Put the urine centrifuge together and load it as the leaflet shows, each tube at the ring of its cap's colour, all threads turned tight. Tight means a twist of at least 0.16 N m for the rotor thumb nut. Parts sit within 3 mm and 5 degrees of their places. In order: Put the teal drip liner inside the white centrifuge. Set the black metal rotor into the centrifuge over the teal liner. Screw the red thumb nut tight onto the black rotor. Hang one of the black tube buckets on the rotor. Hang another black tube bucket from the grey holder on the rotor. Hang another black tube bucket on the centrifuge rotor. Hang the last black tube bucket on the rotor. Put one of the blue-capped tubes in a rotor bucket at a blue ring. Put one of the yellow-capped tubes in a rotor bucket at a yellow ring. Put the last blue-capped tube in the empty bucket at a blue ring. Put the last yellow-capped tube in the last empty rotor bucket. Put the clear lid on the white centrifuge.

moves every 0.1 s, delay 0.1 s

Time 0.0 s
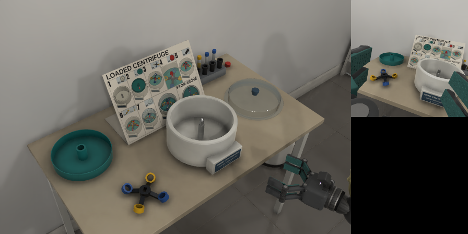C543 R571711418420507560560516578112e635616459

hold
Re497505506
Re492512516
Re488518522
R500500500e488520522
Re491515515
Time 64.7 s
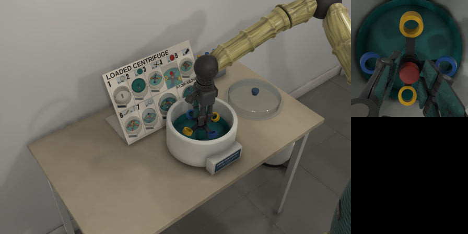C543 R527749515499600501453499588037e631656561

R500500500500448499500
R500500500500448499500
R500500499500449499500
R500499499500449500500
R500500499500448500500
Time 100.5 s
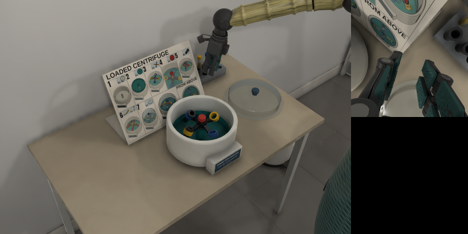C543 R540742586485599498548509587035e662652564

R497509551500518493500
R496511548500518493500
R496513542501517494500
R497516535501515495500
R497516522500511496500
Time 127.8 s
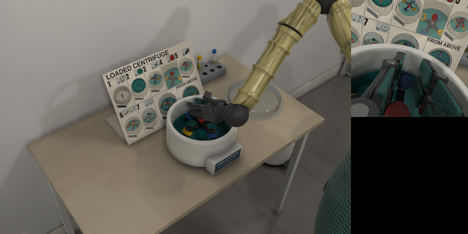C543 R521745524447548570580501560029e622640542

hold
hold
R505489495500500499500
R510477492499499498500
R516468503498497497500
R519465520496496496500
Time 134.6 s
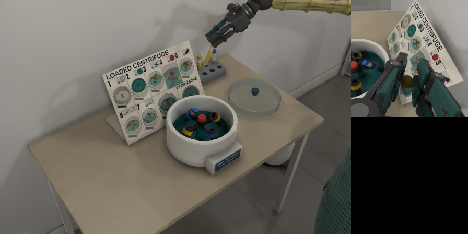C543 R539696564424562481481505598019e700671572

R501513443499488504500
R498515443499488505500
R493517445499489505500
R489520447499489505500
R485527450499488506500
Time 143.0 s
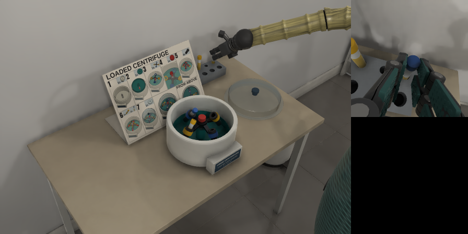C543 R552759636458571557581501558019e685677576

hold
R499486500
R499472498
R497464486499500498500e504485495
R494464474498500497500e501485495
R490469463496500497500e496482494
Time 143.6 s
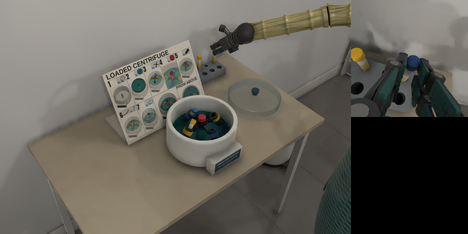C543 R552749634459571557581500558019e687673575

R488475455496500497500
R487479451496499496500
R487480450495499496500
R488481450495500496500
R488482449496500496500
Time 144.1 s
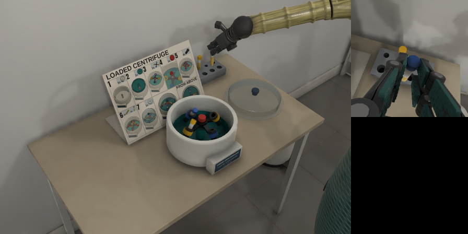C543 R546736611463577551581500559019e683663571

R487482449496500497500
R487482449495500497500
R487483450495500496500
R487483450495500496500
R487484448495500496500
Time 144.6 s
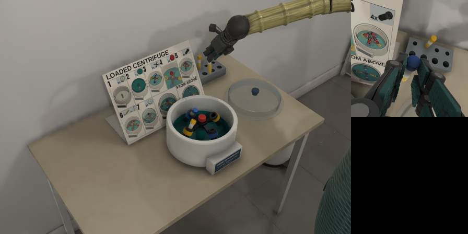C543 R539726584467583545581500559019e674652566

R488484448496500497500e479486489
R488485449496500497500
R489488449495499496500
R489490448495499496500
R490492447495500496500
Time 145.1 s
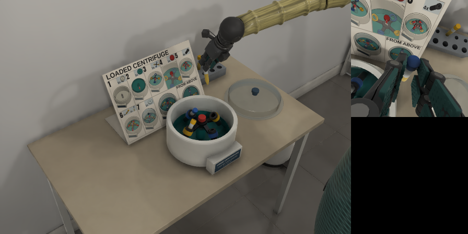C543 R532718556473588538581499559019e663644560

R492495447494500496500
R492499447494500496500
R495507448494500496500
R497514449494500496500
R501521457494499496500
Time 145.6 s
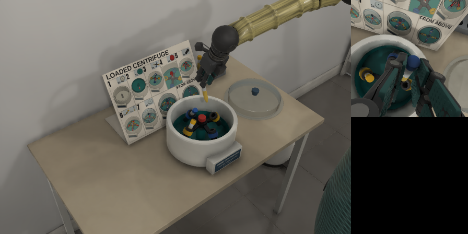C543 R528717528479593529581500559019e649637552

R505526466495499496500
R506525478496500498500e489509503
R505519488497500499500e494509505
R503510495e497506503
hold
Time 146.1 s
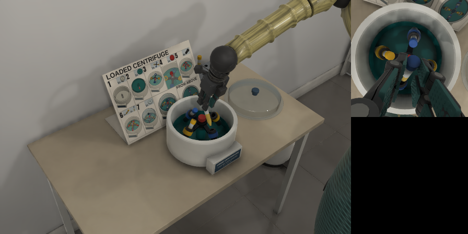C543 R529728512484596522580500560019e641640551

hold
hold
R502504497
R504509494
R505513492
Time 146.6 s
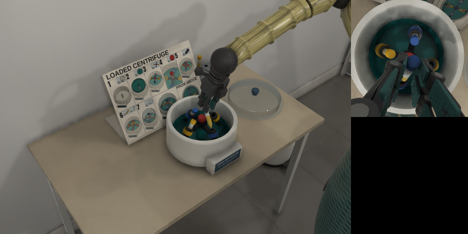C543 R530730511484597521580500560019e641640551

R505515492
R507520491
R509524489
R509524489
R507521490
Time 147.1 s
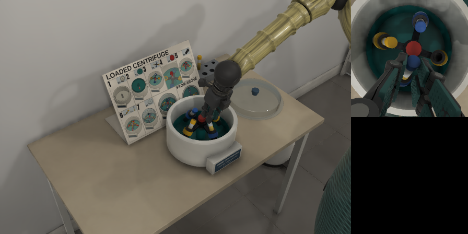C543 R533740506484596521580500560019e638642552

R506516491
R505512494
R503506497
R501502499
hold
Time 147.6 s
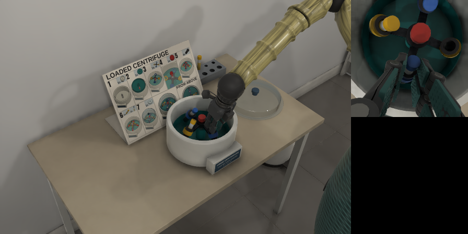C543 R536748502484596521580500560019e636644552

hold
R500500500500500500510
hold
hold
hold
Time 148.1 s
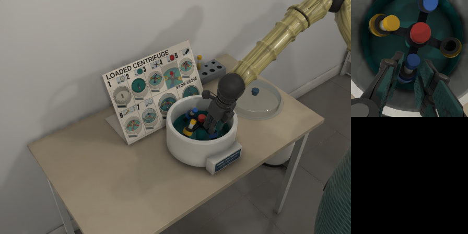C543 R536748502484596521580500560029e636644552

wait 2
R499486502
R499474507501501501500
R504471522504501503500e524491504
R509477538506500504500
R512487549506500504500
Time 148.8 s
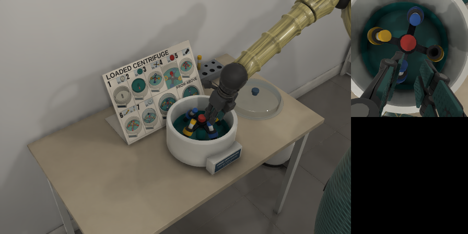C543 R537738509482595525580500559029e642641552

R513496552506500504500
R511502552506500504500
R509504553506500504500
R507504554505501504500e528514514
R504504554505501503500e525514513
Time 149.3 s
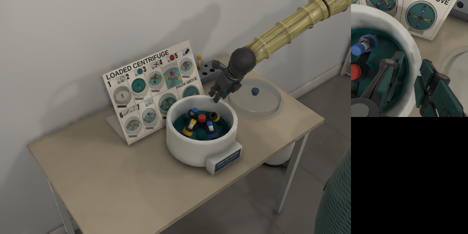C543 R544737537474590534580500559029e661643559

R501504554506500503500e520514511
R499503554506500504500
R498503554506501504500
R495503554506500504500
R493503553506500504500
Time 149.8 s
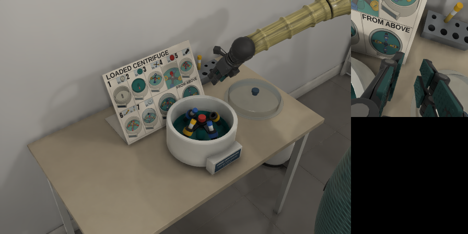C543 R544739567469585543581500559029e672651565

R492503553505500504500
R493504553505500504500
R492504553506501504500
R490506553506501504500
R490508552506500504500
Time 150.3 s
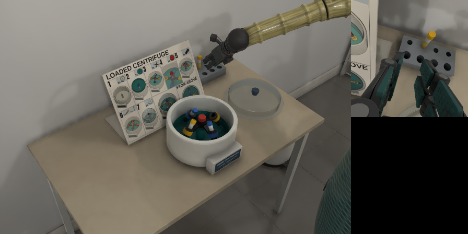C543 R541742597464578551581500558029e675658569

R491510548506500504500
R491512541505500504500
R492513528504500504500
R494512516503500503500
R496507507502500501500
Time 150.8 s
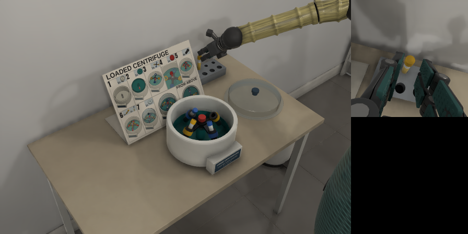C543 R537748618460572557581500558029e672665572

hold
hold
hold
R498507501
R495514503
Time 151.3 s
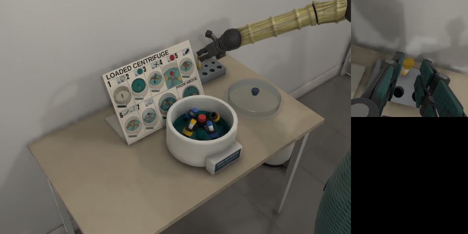C543 R536749620459571558582500558029e671667572

R495517504
R495516504500499501500
R497513504
R498511503
R498506501
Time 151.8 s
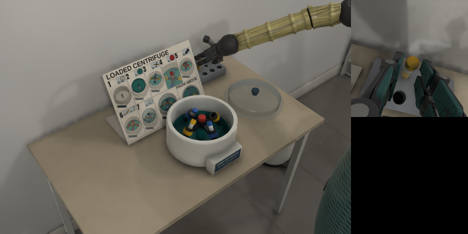C543 R534758622458571557581500559029e667671573

hold
hold
R500499500500500500486
hold
hold
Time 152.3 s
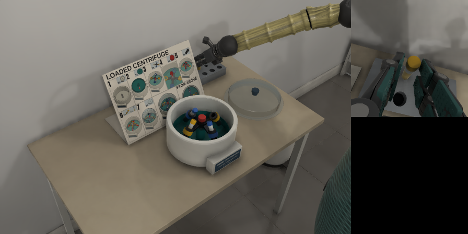C543 R534759622458571557581500559020e666672573

hold
hold
R500499499500500500495
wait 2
R500485500
R500470500
R500457498500495498500e511485496
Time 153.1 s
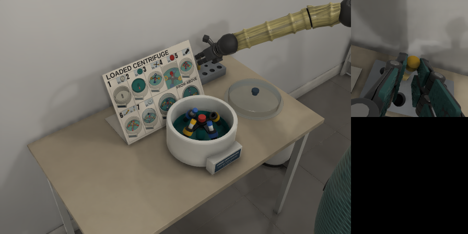C543 R534755623458571557581501559019e667671573

R499452495500490496500
R498453490499486494500
R498458483499484493500
R499465475499483493500
R501472468499482494500
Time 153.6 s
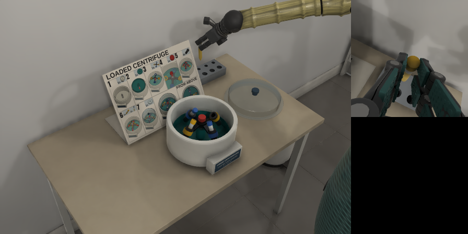C543 R533731617453575547566494575019e674661570

R503478462499482494500
R503484457499482493500
R503489451499482493500
R503492448498483493500
R504495446498483493500
